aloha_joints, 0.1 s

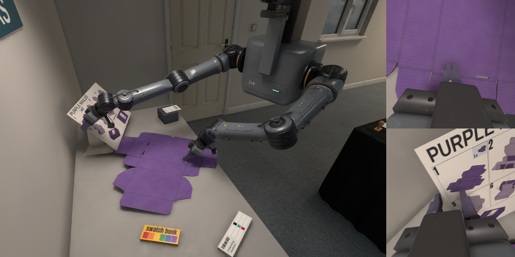R joints 68 18 -24 21 13 -59 44, 784 -546 195, 38 -59 -71, -83 -55 1, 42. L joints 71 2 -109 87 -32 -33 106, 447 -178 19, 37 -46 -81, -79 -61 -1, 0. Torso joints 409. Base. Camera 1001 453 760, -58 -60 -55, -73 68 2
[1.241, 0.042, -1.905, 1.517, -0.567, -0.584, 1.844, 0.00, 1.192, 0.315, -0.427, 0.361, 0.228, -1.036, 0.761, 0.44, 0.409, 0.000, 0.000, 0.000]

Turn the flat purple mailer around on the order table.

[1.230, 0.035, -1.912, 1.502, -0.587, -0.575, 1.849, 0.05, 1.165, 0.324, -0.408, 0.405, 0.233, -1.049, 0.747, 0.44, 0.408, 0.000, 0.000, 0.000]
